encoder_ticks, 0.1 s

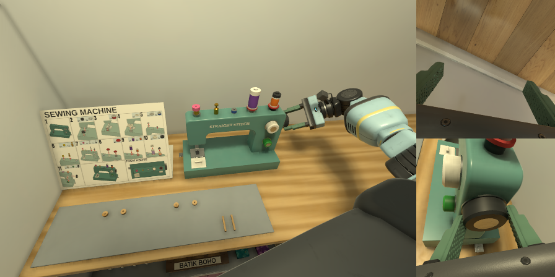R joints 66 59 -36 45 125 -79 58, 563 -523 957, 47 73 -50, 85 -23 48, 56. L joints 3 7 0 33 2 -15 90, 46 355 372, 3 12 -99, -100 1 -3, 110. Torso joints 466. Base. Head -22 43. Camera 151 -30 1390, 68 -27 -68, -38 -93 0
2799,2719,1637,2557,3472,1144,2706,56,2081,2132,2050,2418,2068,1877,3072,110,466,0,0,2048,1797,2538

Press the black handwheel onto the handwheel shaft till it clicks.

2807,2714,1635,2547,3469,1135,2700,48,2081,2132,2051,2419,2066,1876,3072,110,466,0,0,2047,1797,2538
